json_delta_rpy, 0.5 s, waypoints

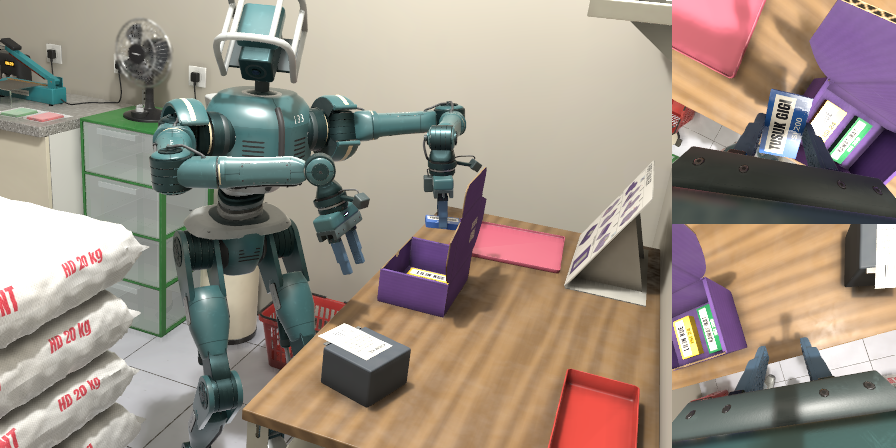R 561 -28 972, 29 29 -91, 52 -85 -10, 45. L 402 335 972, 7 11 -99, 82 -57 0, 50. Base. Camera 1725 -811 1569, -79 50 -34, 51 86 8

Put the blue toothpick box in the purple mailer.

{"right": {"position": {"x": 0.3, "y": 0.2, "z": 0.3}, "rotation": {"roll": -0.1, "pitch": 0.0, "yaw": 0.4}}, "left": {"position": {"x": 64.5, "y": -77.3, "z": -29.8}, "rotation": {"roll": 0.0, "pitch": -0.2, "yaw": -17.6}, "grip": 0.37}, "base": {"forward": -0.1, "left": -0.1, "turn_left": 0.0}}
